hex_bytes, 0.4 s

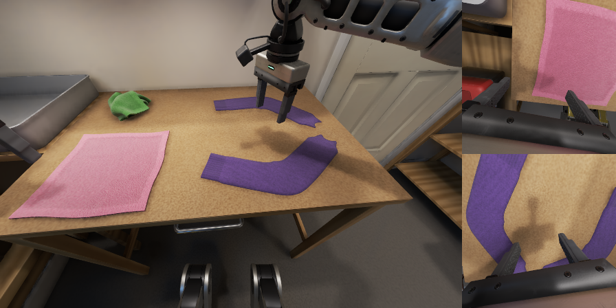R 103 217 361, 0 100 3, -52 -2 85, 75. L -432 210 193, 0 100 0, 100 0 0, 110. Base. Head 0 47. Camera 423, 0 73 68, 100 0 0

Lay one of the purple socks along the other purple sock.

4197F48C67E57F1E02725800800800800800800000800800800800800
